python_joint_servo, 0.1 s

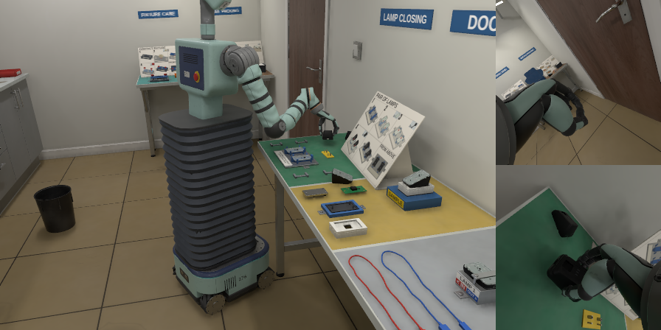R joints 15 18 -10 105 26 -122 91, 448 -317 52, -12 -13 -98, 73 -68 0, 41, tips 12 11 105, 18 65 105, 4 66 105. L joints 27 48 -35 110 33 -106 128, 515 321 118, 33 5 -94, -64 -72 -27, 0, tips 14 -33 90, 17 -42 91, 6 -37 57. Torso joints 308. Base. Camera -877 -1592 652, 52 77 -38, 82 -57 -4
right.servo_j([0.268, 0.309, -0.177, 1.827, 0.449, -2.124, 1.590])
right.gripper.move(0.041)
right.move_thumb(0.012, 0.011, 0.105)
right.move_index(0.018, 0.065, 0.105)
right.move_middle(0.004, 0.066, 0.105)
left.servo_j([0.465, 0.832, -0.607, 1.914, 0.570, -1.845, 2.235])
left.gripper.move(0.000)
left.move_thumb(0.014, -0.033, 0.090)
left.move_index(0.017, -0.042, 0.091)
left.move_middle(0.006, -0.037, 0.057)
torso.move(0.308)
base.move(0.000, 0.000, 0.000)

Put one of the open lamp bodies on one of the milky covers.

right.servo_j([0.267, 0.310, -0.176, 1.829, 0.450, -2.124, 1.588])
right.gripper.move(0.027)
right.move_thumb(0.014, 0.042, 0.096)
right.move_index(0.018, 0.045, 0.100)
right.move_middle(0.004, 0.054, 0.102)
left.move_thumb(0.015, -0.034, 0.090)
left.move_index(0.016, -0.040, 0.090)
left.move_middle(0.006, -0.037, 0.056)
